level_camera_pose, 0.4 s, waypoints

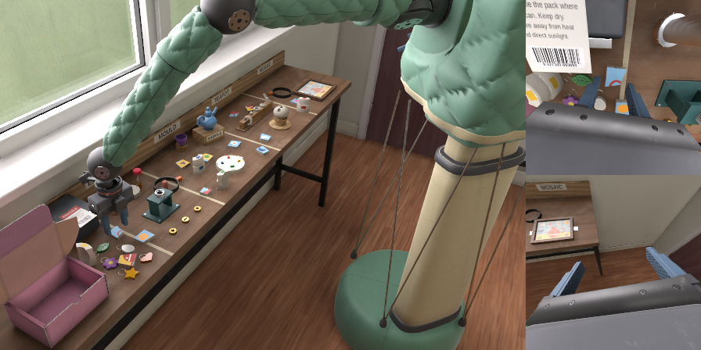R 666 694 2070, -59 59 55, 52 -25 82, 110. L -370 888 1004, 0 100 0, 64 0 77, 46. Base. Camera 927, 2 57 82, 100 -4 0
R666673768441559555552475582110 L407722501500600500564500577046 B500500500

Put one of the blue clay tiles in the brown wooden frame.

L408727501500600500564500577046
